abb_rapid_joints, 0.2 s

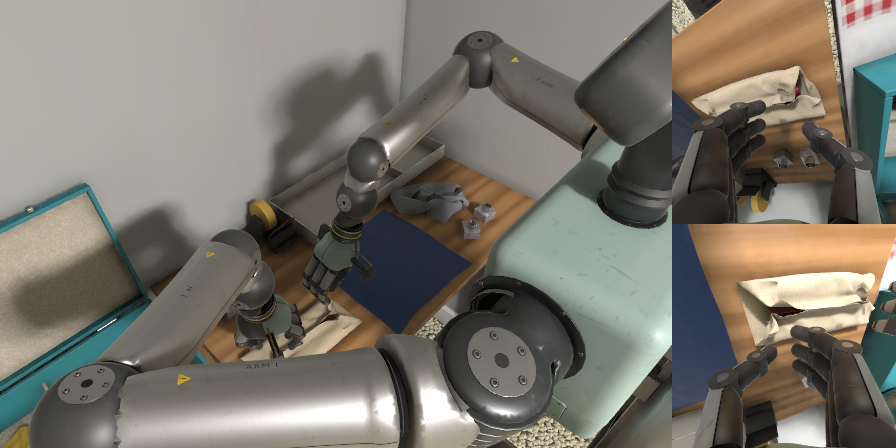R joints 99 12 -112 104 -52 -3 93, 478 74 88, 10 29 -95, 1 96 29, 15, tips 0 -17 145, 23 16 146, 0 16 146, -23 16 146. L joints 105 59 -118 125 -61 -5 37, 457 234 99, 14 -17 -97, 45 89 -9, 42, tips 0 31 145, 23 -29 147, 0 -29 147, -23 -29 147. Torso joints 708. Base. Camera -5 495 886, 53 -50 -69, -70 -71 -3
T_ROB_R: MoveAbsJ [99.0,11.8,-111.7,103.9,-52.1,-2.6,92.7], vmax, fine, tool0;
T_ROB_R: g_MoveTo 15.4;
T_ROB_R: Set_thumb [0.0,-17.0,144.6];
T_ROB_R: Set_index [23.0,16.4,146.3];
T_ROB_R: Set_middle [0.0,16.1,146.1];
T_ROB_R: Set_ring [-23.0,16.1,146.4];
T_ROB_L: MoveAbsJ [105.4,58.9,-117.6,125.0,-61.0,-4.7,37.1], vmax, fine, tool0;
T_ROB_L: g_MoveTo 41.8;
T_ROB_L: Set_thumb [0.0,30.5,145.2];
T_ROB_L: Set_index [23.0,-29.0,146.9];
T_ROB_L: Set_middle [0.0,-29.0,146.7];
T_ROB_L: Set_ring [-23.0,-28.9,146.7];
Set_torso [707.8];
Set_base [0.0,0.0,0.0];

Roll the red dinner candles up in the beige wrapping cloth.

T_ROB_R: MoveAbsJ [98.2,13.0,-111.7,102.1,-50.7,-0.8,90.0], vmax, fine, tool0;
T_ROB_R: g_MoveTo 10.5;
T_ROB_R: Set_thumb [0.0,-14.7,143.9];
T_ROB_R: Set_index [23.0,14.0,146.3];
T_ROB_R: Set_middle [0.0,15.0,146.2];
T_ROB_R: Set_ring [-23.0,14.2,146.3];
T_ROB_L: MoveAbsJ [105.8,56.8,-117.4,124.8,-62.2,-3.8,30.7], vmax, fine, tool0;
T_ROB_L: g_MoveTo 43.5;
T_ROB_L: Set_thumb [0.0,31.4,145.2];
T_ROB_L: Set_index [23.0,-29.1,146.9];
T_ROB_L: Set_middle [0.0,-29.1,146.7];
T_ROB_L: Set_ring [-23.0,-29.1,146.7];
